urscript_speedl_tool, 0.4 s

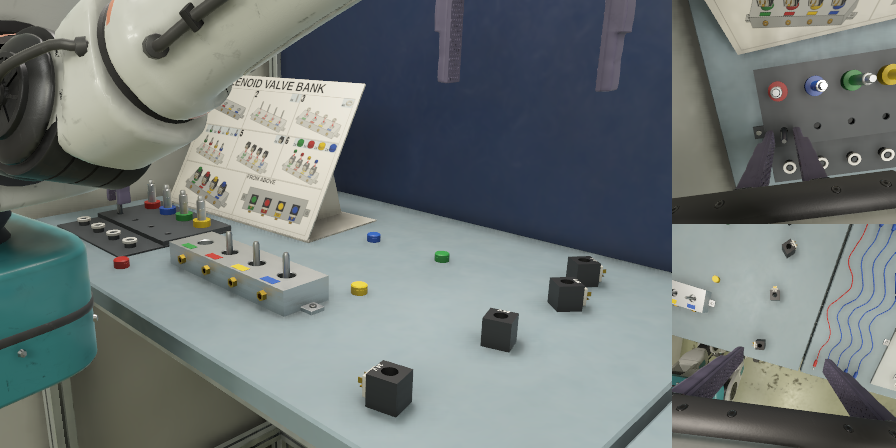R 159 30 567, 0 100 0, 80 0 -61, 128. L -419 303 1221, 0 100 0, 70 0 -72, 31. Base. Camera 339, 0 28 96, 100 -1 0

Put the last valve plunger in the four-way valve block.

speedl(in_tool([0.000, 0.000, 0.000, 0.00, 0.00, 0.00]), a=5) # right
rq_move(0) # right
speedl(in_tool([0.000, 0.000, 0.000, 0.00, 0.00, 0.00]), a=5) # left
rq_move(255) # left
set_base([0.000, 0.000, 0.000])
